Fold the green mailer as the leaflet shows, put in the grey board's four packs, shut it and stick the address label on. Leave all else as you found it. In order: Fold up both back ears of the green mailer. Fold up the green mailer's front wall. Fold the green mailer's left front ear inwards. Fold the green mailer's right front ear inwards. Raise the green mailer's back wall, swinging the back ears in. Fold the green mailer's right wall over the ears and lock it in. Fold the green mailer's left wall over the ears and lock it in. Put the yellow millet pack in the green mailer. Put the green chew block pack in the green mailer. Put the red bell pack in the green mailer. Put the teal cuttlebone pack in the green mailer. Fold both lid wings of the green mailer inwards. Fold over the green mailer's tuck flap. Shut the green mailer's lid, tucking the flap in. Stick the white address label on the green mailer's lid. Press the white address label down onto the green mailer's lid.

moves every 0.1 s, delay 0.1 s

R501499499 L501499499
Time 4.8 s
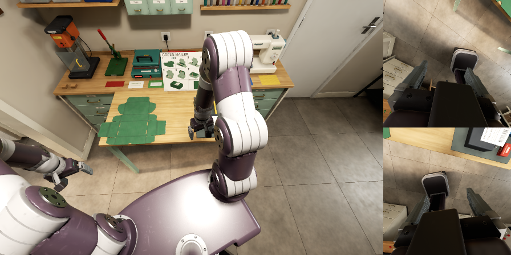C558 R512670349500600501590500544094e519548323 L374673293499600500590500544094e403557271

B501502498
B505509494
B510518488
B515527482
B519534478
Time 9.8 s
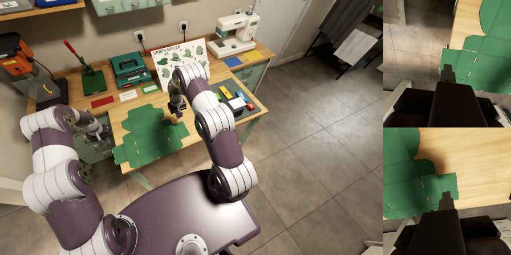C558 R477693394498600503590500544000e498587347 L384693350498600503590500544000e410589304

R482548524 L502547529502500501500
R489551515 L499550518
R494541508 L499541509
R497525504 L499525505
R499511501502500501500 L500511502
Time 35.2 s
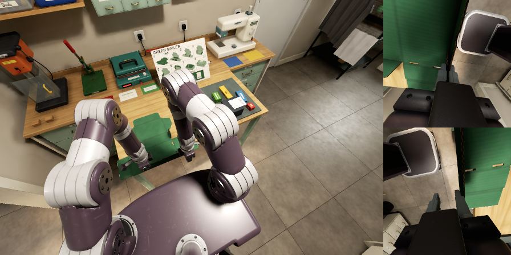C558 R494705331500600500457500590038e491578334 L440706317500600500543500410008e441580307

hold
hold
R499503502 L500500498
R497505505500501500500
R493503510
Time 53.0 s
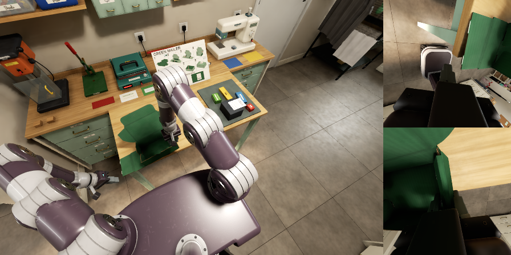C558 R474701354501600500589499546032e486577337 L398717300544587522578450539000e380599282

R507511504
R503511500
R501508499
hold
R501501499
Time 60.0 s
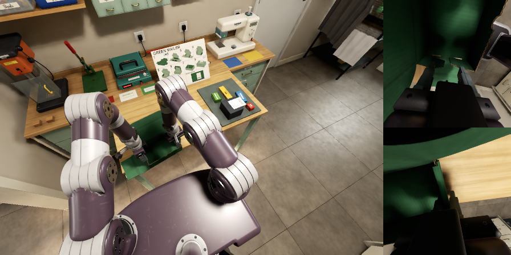C558 R478713360508599506584490554016e483589342 L431701332500600501553501415057e434578312

hold
hold
hold
R501510501501502497490
hold
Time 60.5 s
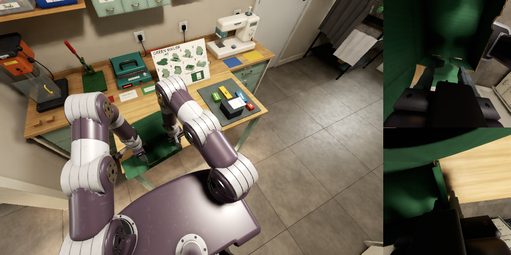C558 R478714360508600506584490554015e484590342 L431701332500600501553501415057e434578312

R501509501
hold
hold
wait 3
R501506500500499498500
R501502499499497500510
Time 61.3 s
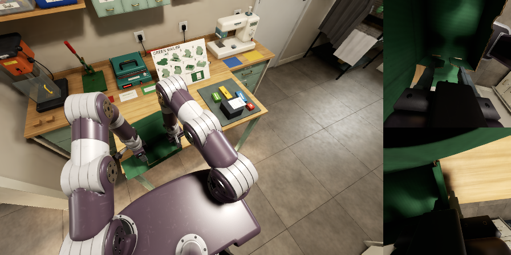C558 R478714359506600505583492555014e484589342 L431701331500600500553500415057e435578312

R500501499498497500504
R500499499498499500516
R498493500498500502500
R498491500497500504500
R498494500
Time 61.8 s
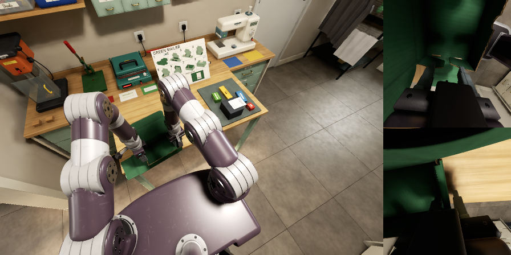C558 R478712358501600500582499557030e487588343 L431701331500600500553500415057e435578311

hold
hold
hold
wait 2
R503497503506492504505
R504494506512484507522
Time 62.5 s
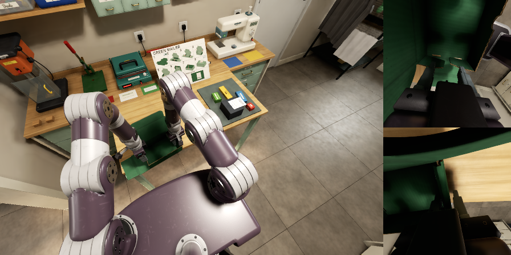C558 R477712358501600500582500557030e487587343 L431701331500600500553501415057e435578311

R503491507514480504500
R503489508515478500500
R503488508517476497520
R499486507519472493500
R495484506520468489512
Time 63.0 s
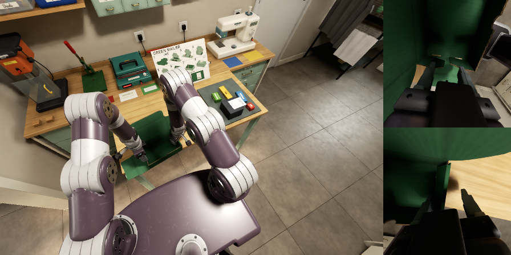C558 R479706362491596526552482584073e487582340 L431701331500600500553501415057e435578311

R491488504517465489500
R488495500512464489500
R487499497507463489500
R489501496504465489500
R491503495503468489500
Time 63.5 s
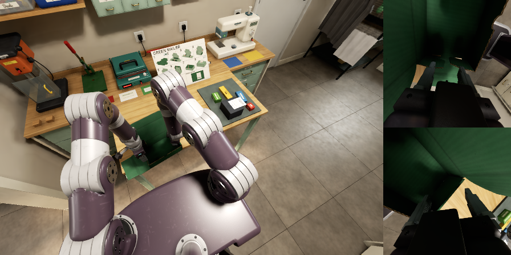C558 R473702363486590541486457589085e482582337 L432701331500600501553501415057e435578311

R494503495503474491500
R497502498501484495500
R500501500500494498500
R502500501
hold
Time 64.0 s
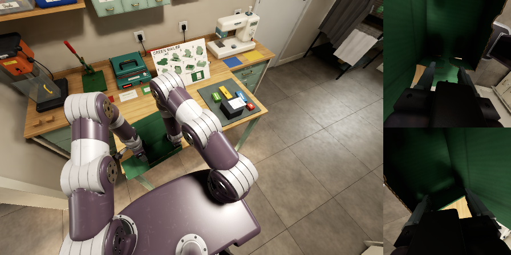C558 R471703362483590539455457578085e482582337 L432701331500600501553501415057e435578311

hold
hold
R502503499
R502506499
R502507499
R502507500
